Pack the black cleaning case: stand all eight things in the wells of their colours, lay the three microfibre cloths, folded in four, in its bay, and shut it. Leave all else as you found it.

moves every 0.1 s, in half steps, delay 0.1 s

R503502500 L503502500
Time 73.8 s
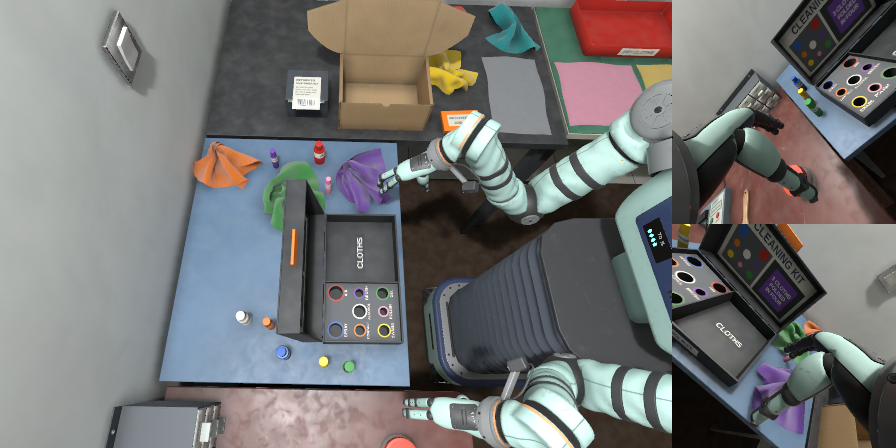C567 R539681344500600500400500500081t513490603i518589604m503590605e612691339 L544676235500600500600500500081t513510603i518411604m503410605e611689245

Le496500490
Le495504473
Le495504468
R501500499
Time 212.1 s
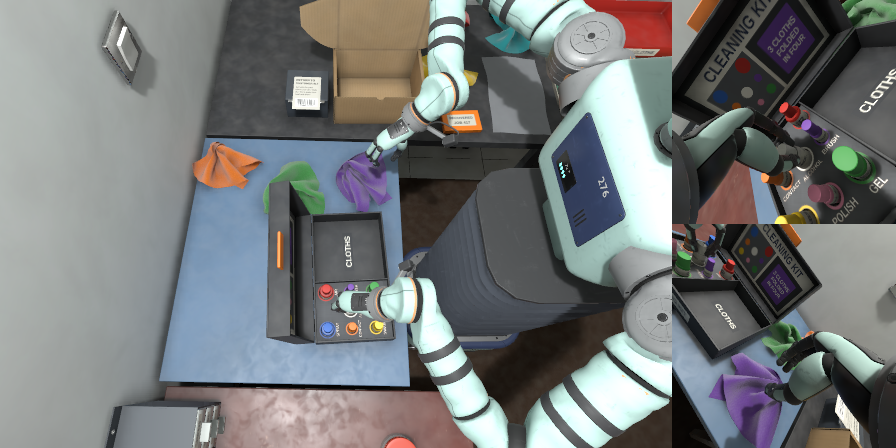C567 R530681363500600500403500474028t513520604i518560605m504560605e566619440 L509701282500600500600500491012t513474604i518450605m504447606e572669217

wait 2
Li500501500
Lt500499500m500501500
Lt500501500i500499500m500499500
Lt500502500i500499500m500498500
Lt500502500i500497500m500497500
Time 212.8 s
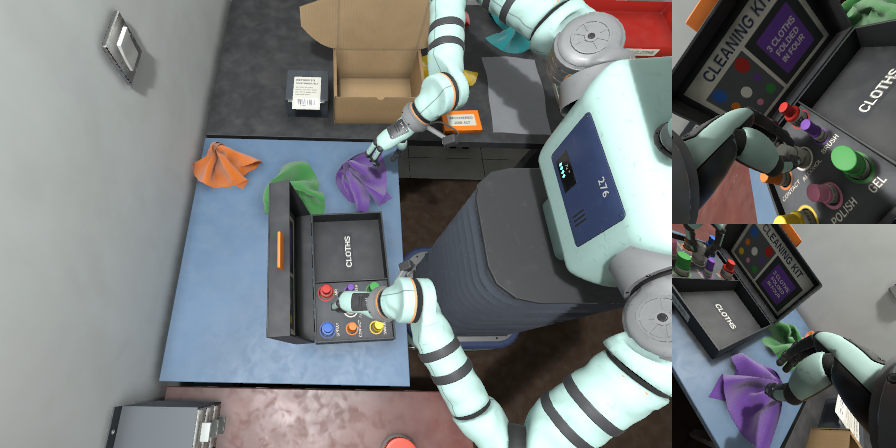C567 R530681363500600500403500474028t513520604i518560605m504560605e566619440 L509701282500600500600500491014t513475604i518450605m504447606e573669217

Lt500503500i500497500m500497500
Lt500506500i500492500m500494500
Li500492500
hold
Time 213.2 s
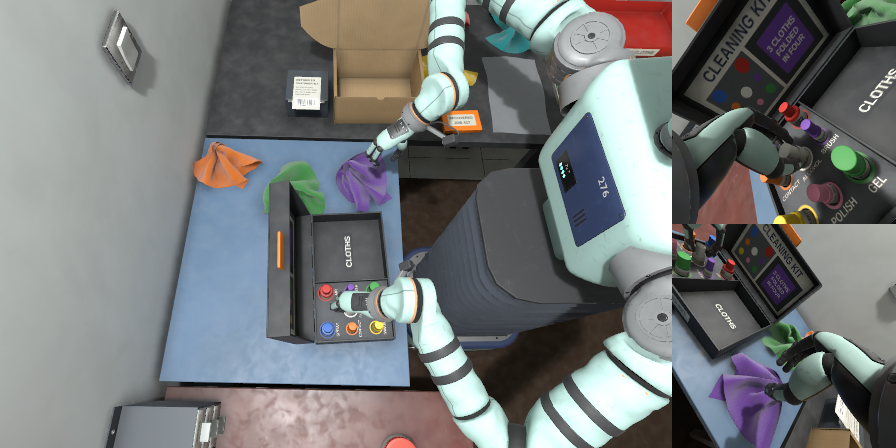C567 R530681363500600500403500474028t513520604i518560605m504560605e566619440 L509701282500600500600500491024t513479604i518444605m504442606e573669217

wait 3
Li499500500
hold
hold
L500496500
L500488500
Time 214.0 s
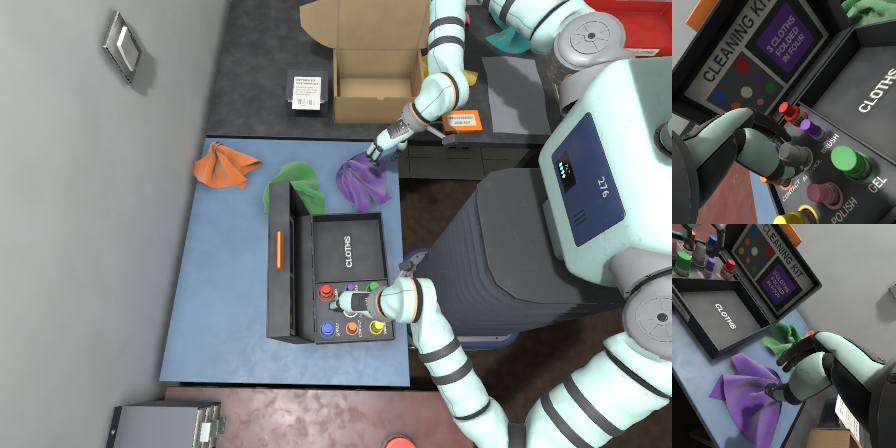C567 R530681363500600500403500474028t513520604i518560605m504560605e566619440 L509701282500600500600500491030t513482604i517440605m504440606e573669217

L501478499
L503468500
L504460504500504500500
L509458511500510500500
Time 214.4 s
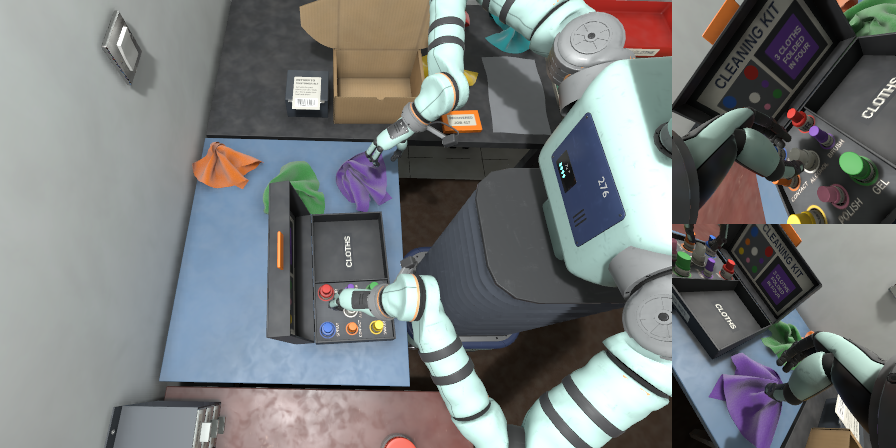C567 R530681363500600500403500474028t513520604i518560605m504560605e566619440 L509695282500600500600500491030t513482604i517440605m504440606e571667217

L513462524500518500500
L518464536500526500500
L521468542500530500500
L522470543500532500500
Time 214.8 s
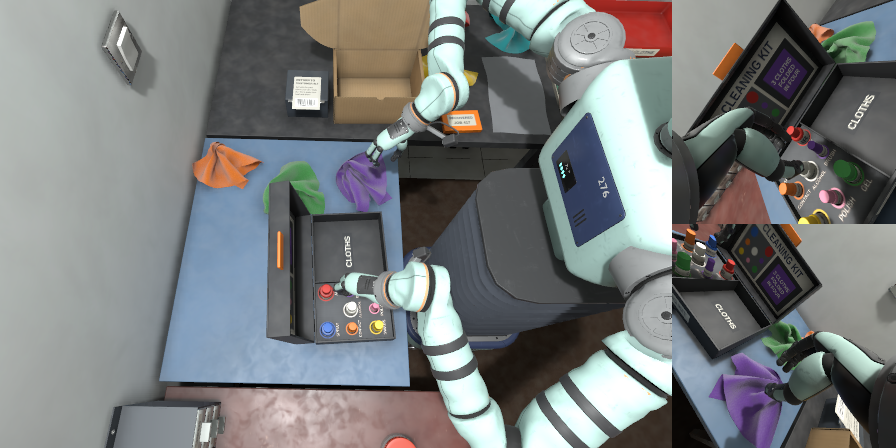C567 R530681363500600500403500474028t513520604i518560605m504560605e566619440 L512686289500600500597500475030t513482604i517440605m504440606e567664218

L522470543500532500500
L522470543500532500500
L521474539501528499500
L518478534501524499500
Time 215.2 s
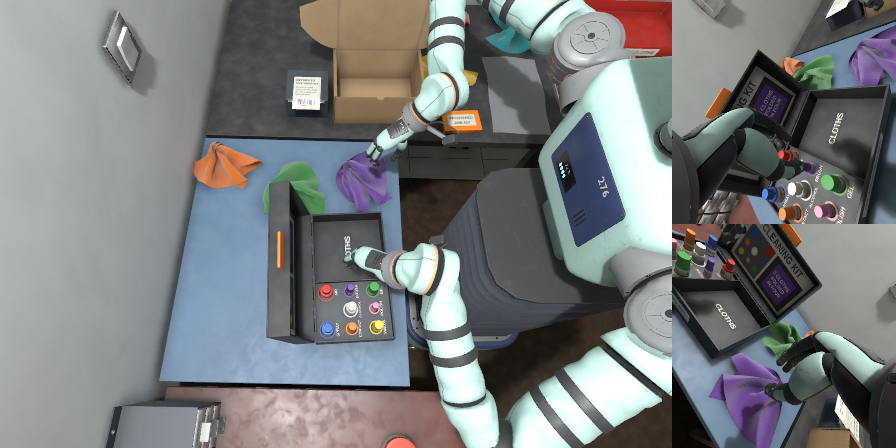C567 R530681363500600500403500474028t513520604i518560605m504560605e566619440 L516679298499600500588500452030t513482604i517440605m504440606e562661220

L512484522500516500500
L509492511500510500500e490500510
L506496506e496502507
hold
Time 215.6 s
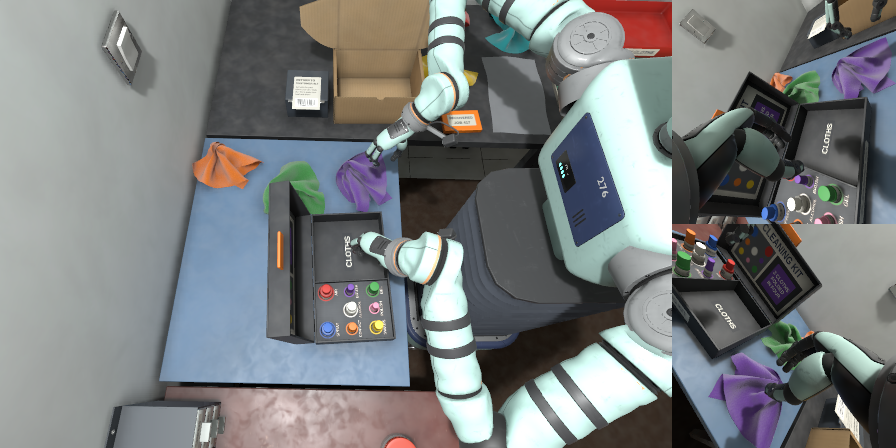C567 R530682363500600500403500474028t513520604i518560605m504560605e566619440 L519676303500600500582500443030t513482604i517440605m504440606e559659223

hold
hold
hold
B499496500
B496483500
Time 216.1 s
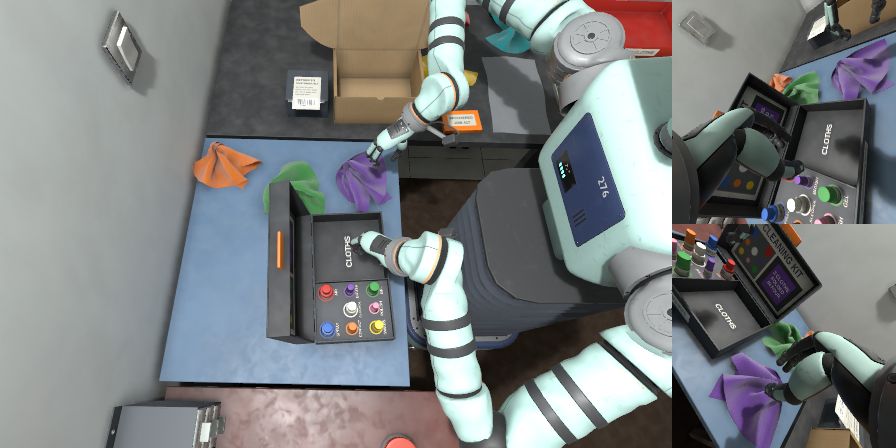C567 R530681363500600500403500474028t513520604i518560605m504560605e566619440 L519676303500600500582500443030t513482604i517440605m504440606e559659223

B493469500
B491460500
B490458500
B492466500
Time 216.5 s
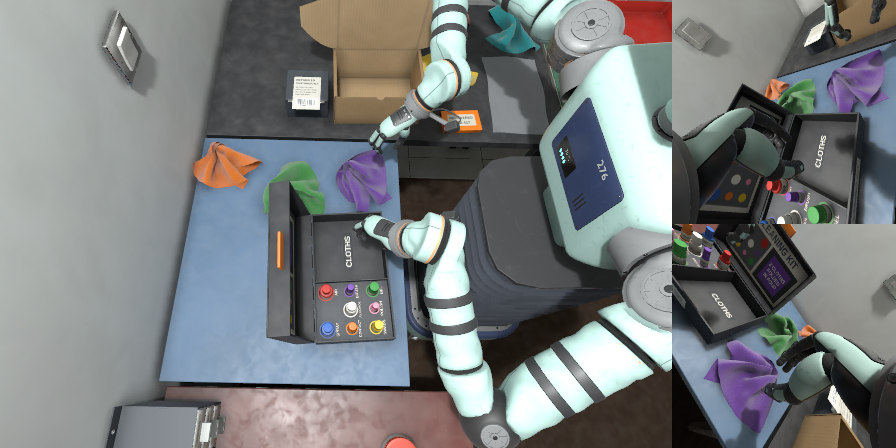C567 R532681371500600500403500474028t513520604i518560605m504560605e569619453 L521676311500600501582500443030t513482604i517440605m504440606e561659236

B495481500
hold
hold
hold
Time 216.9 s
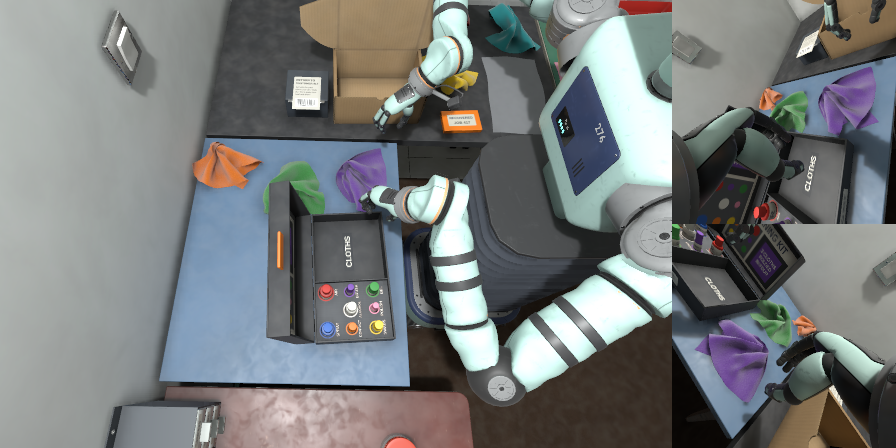C567 R535682386500600499403499474028t513520604i518560605m504560605e570619461 L524676327500600499582500443030t513482604i517440605m504440606e564659244

hold
hold
hold
hold
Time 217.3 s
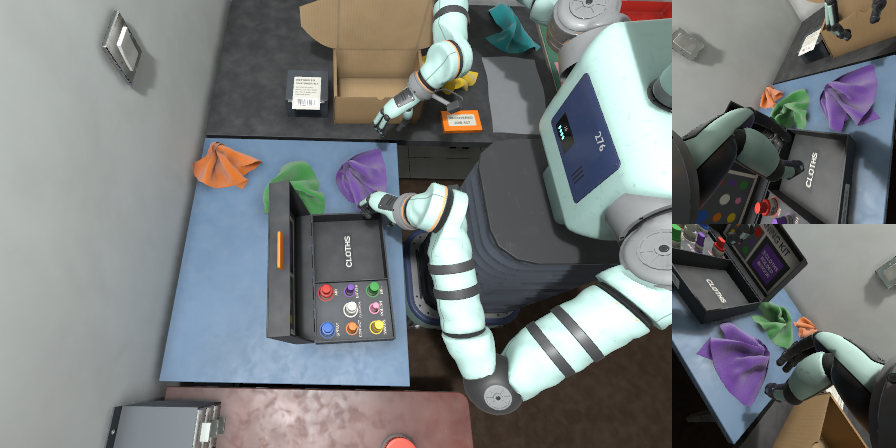C567 R535681384500600500403500474028t513520604i518560605m504560605e571619462 L524676324500600500582500443030t513482604i517440605m504440606e564659245

hold
hold
R501502499t500499500m500501500
R503508503t500493500i500506500m500506500
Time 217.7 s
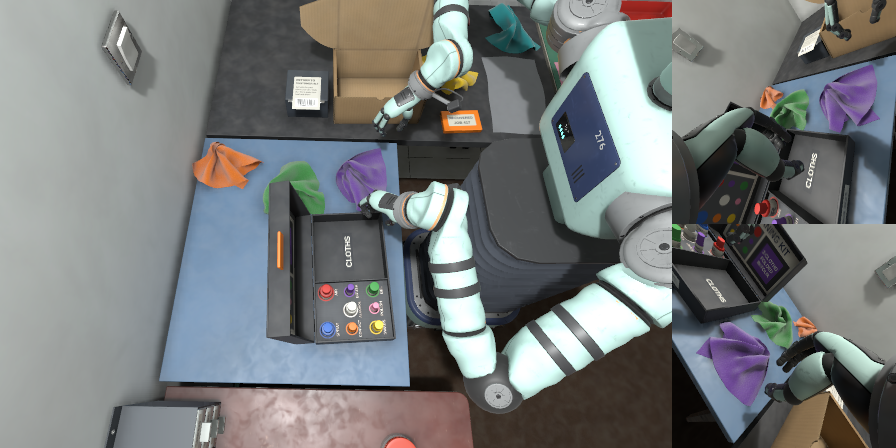C567 R535681384500600500403500474028t513520604i518560605m504560605e571619462 L524676324500600500582500443030t513482604i517440605m504440606e564659245

R502518504t500488500i500511500m500511500
R497532506i500510500
R496546507
R493558510500502500500
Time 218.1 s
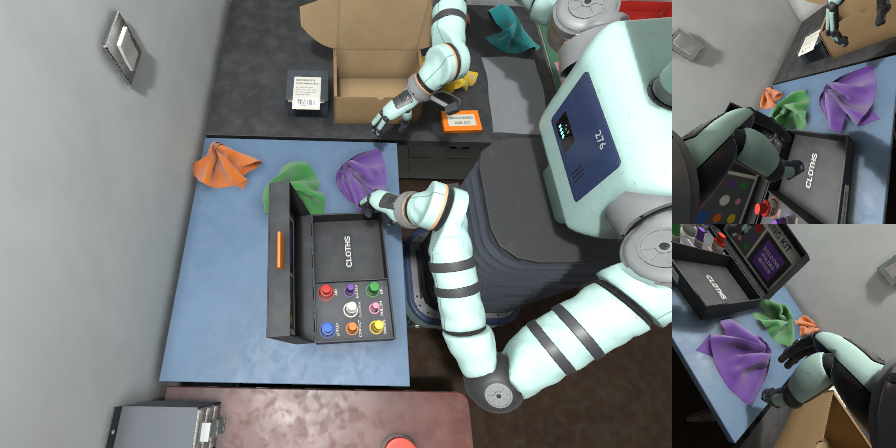C567 R534685385500600500403500474045t513511604i518569605m504568605e571621462 L524676325500600500582500443030t513482604i517440605m504440606e564659245

R492568512
R493572513
R493568513
R496554510501502501500
